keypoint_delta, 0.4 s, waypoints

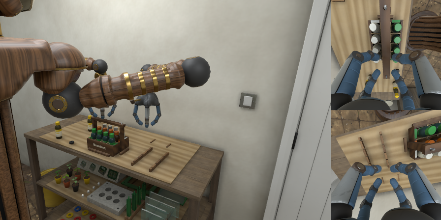R -84 441 1135, -1 100 1, -8 -1 100, 42, tips 0 -31 179, 31 0 179, 0 31 179, -31 0 179. L -358 436 1228, 0 100 -1, 29 -1 -96, 56, tips 0 38 179, 38 0 179, 0 -38 179, -38 0 179. Base. Camera 1497, 1 30 95, 100 -5 0

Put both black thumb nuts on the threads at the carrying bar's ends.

R438482512511499506490500494t500500500i500500500m500500500r500500500 L484485546501500497498499505t500500500i500499499m500500500r500500499 B500500500
